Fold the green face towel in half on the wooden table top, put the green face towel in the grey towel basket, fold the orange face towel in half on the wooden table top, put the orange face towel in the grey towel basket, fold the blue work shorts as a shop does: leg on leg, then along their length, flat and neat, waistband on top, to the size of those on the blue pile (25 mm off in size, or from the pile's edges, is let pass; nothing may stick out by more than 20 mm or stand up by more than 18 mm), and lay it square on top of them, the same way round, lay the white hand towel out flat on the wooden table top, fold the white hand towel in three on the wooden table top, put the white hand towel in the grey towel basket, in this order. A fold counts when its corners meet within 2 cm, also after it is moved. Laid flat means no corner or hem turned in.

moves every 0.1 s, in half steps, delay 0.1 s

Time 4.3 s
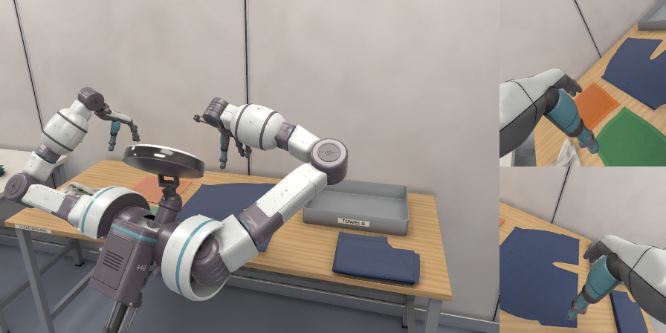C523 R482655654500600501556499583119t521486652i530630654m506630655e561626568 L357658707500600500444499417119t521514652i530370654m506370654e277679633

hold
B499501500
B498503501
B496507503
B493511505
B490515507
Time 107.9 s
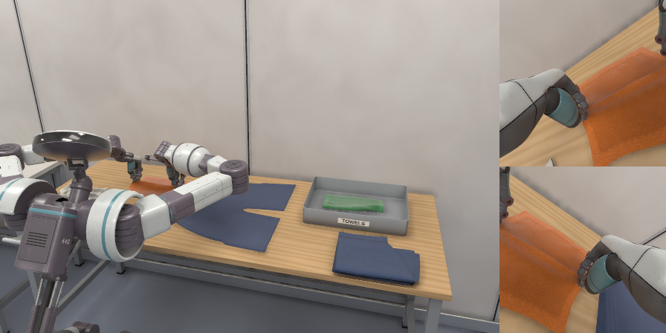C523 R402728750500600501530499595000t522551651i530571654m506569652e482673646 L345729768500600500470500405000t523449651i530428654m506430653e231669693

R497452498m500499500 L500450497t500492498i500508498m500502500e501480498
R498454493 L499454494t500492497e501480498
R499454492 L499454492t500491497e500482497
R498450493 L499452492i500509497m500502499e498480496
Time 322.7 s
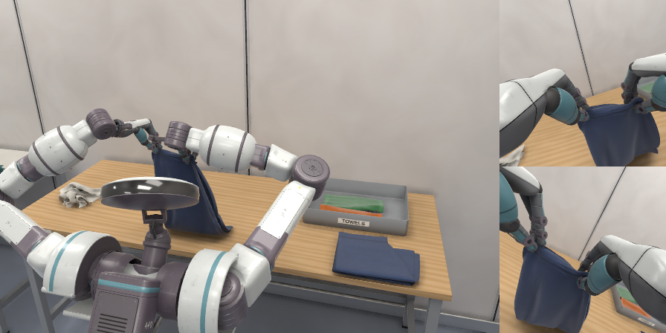C523 R439648638493592540526463589004t522547652i530572654m505571654e545638566 L406642648542587524475537411000t521453655i530433656m506433655e283659568

hold
L500500497
hold
hold
hold
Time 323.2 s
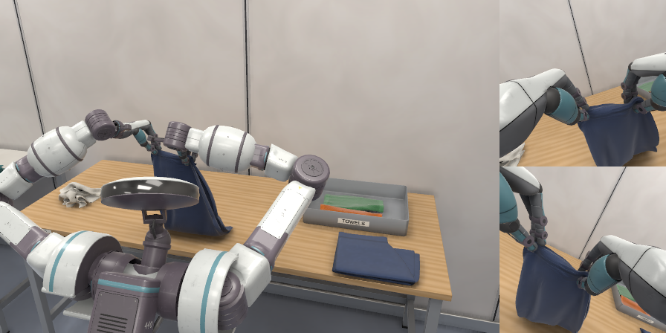C523 R439648636493592539526464590004t522547652i530572654m505571654e545638566 L406642647542588523474536410000t521453655i530433656m506433655e283659567

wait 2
R498498489 L497500490
R495498479e502488494 L493502480499500502500
R492498467 L489504467
R489498460 L487506461497500500500e486512482
R490500463497500500500 L487512463
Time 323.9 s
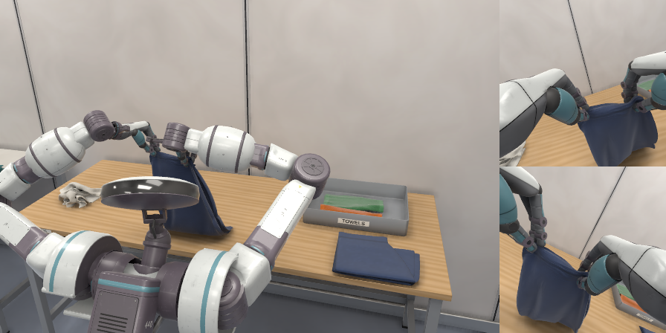C523 R438648633493592539526464590004t522547652i530572654m505571654e545637565 L405643643542588523474536410000t521453655i530433656m506433655e281659565

R491502471 L490516473497500500500
R495510476497500500500 L494520478497500500500
R495518479497500500500 L494526481
R496530485494500501500 L496532482496500502500
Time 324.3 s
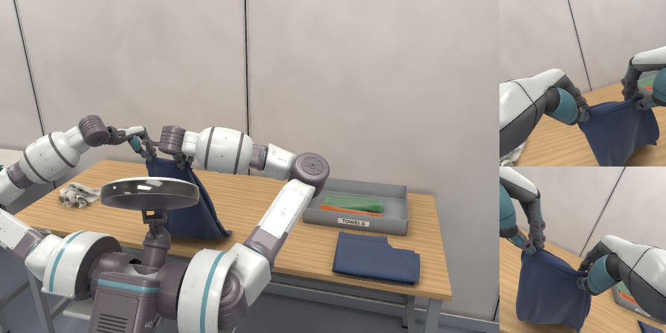C523 R436649626492592538526465590004t522547652i530572654m505571654e545636565 L403646637542588522474534410000t521453655i530433656m506433655e278662561

R495538486e502512504 L495538486
R497546490497500500500e505516504 L497544490
R499546492497500500500e504520505 L498544493497500500500
R499546494e504526508 L498542496496500502500
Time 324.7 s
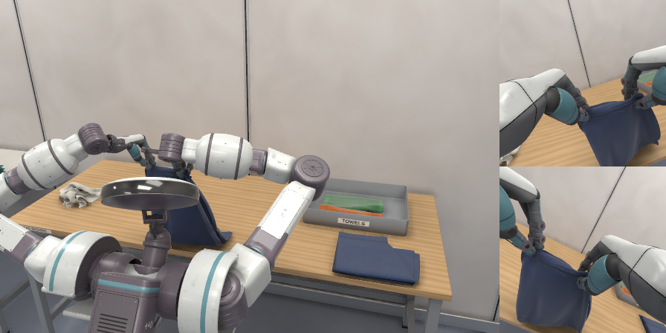C523 R435657623492593536526468591004t522547652i530572654m505571653e546639566 L402654634541589520474533409000t521453655i530433656m506433655e276664558

R500544497496500502500e506522505 L498540499496500502500
R500542500496500502500 L502540501
R502542501 L502542501497500500500
R500540503497500500500 L500540503496500499500
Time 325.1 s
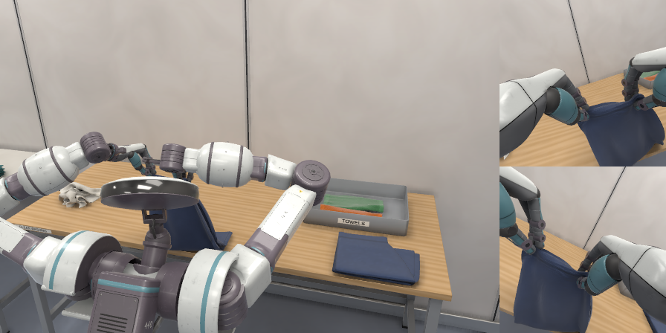C523 R435666622491594533526470592004t522547652i530572654m506571653e546644567 L402663633540590518474530408000t521453655i530433656m506433655e274666556

R500542503494500501500 L499538502494500501500
R499540502 L500540503
R502538501497500500500e506518502 L502538504497500500500
R502536501497500500500e503516502 L502536504497500500500
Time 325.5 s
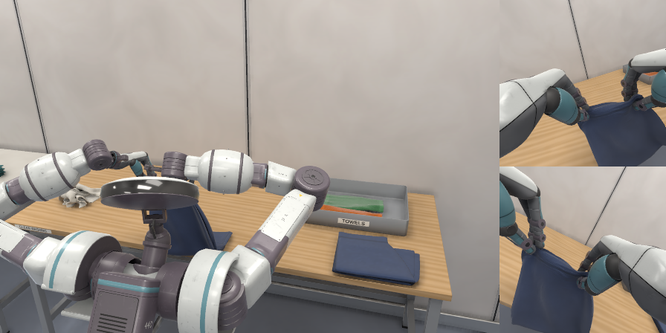C523 R435675623491595531526472592004t522547652i530572654m506571653e547650569 L402671633540590516474527407000t521453655i530433656m506433655e274668554

R502536504496500502500e502518501 L499534504496500502500
R502534507496500502500 L501532508
R503532510 L503532512497500500500
R505530514497500500500 L505530516497500500500
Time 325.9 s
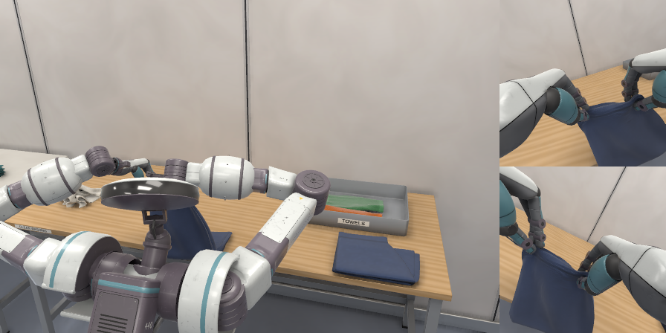C523 R435683623490595529526475593004t522547652i530572654m506571653e548653569 L402679634539591513474525407000t521453655i530433656m506433655e273670554

R504532518497500500500 L506532519
R506532522497500500500 L508530523497500500500
R508530523497500500500 L507530528497500500500
R508528526497500500500e506516499 L508528530497500500500
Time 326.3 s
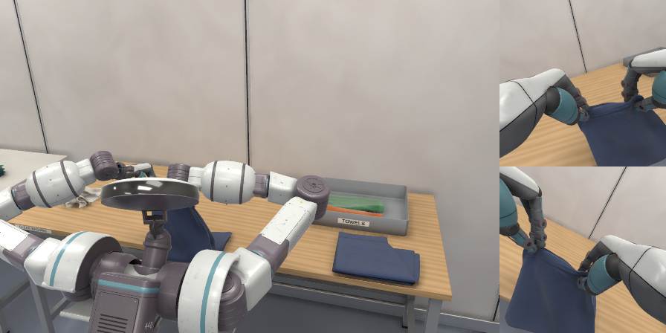C523 R436689626490596527527476593004t522547652i530572654m506571653e549658570 L403684638539591512474524407000t521453655i530433656m506433655e275670556

R508528530496500502500e507512498 L510526534499500502500e513504527
R509526531e503516500 L510524537499500502500e517506527
R510526534e504522501 L510526537497500500500e518508526
R511522533499500502500e503516500 L510522537497500500500
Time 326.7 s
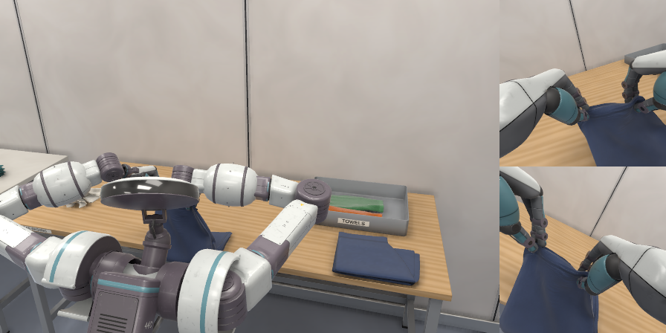C523 R438695633489596524527479594004t522547652i530572654m506571653e550661570 L405691645538592510473521406000t521453655i530433656m506433655e277671561

R509516529499500502500 L509518531
R506512522 L507512525
R504508515500500500500 L505508516500500500500
R502504507 L503504510
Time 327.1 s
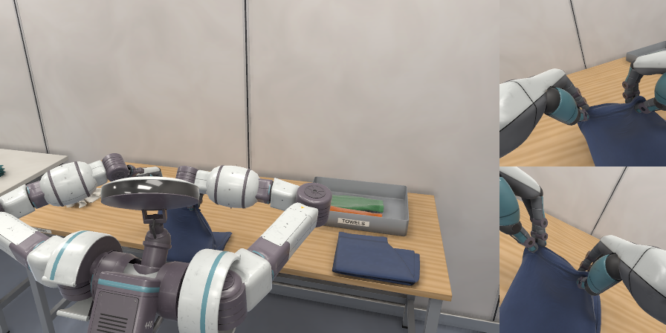C523 R440699639488597523527480594004t522547652i530572654m506571653e550665570 L407695651538592508473520406000t521453655i530433656m506433655e280671566

hold
hold
hold
hold
